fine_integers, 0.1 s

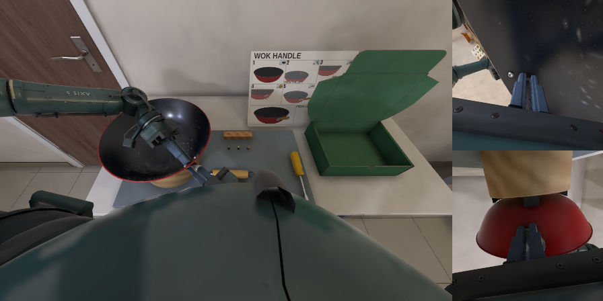R 303 153 948, 52 85 -6, -85 51 -13, 7. L 317 180 966, -40 -75 -53, 72 10 -69, 7. Base. Head 12 55. Camera 100 15 1364, 56 12 -82, 21 -98 0
30275,15287,94801,-9135,14063,6743,691,31719,18031,96625,14338,22737,-14914,718,0,0,0,2097,9611

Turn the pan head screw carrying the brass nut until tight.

30319,15311,94773,-9142,14081,6734,0,31740,17937,96719,18261,17026,-13234,30,-16,-2,0,2098,9602
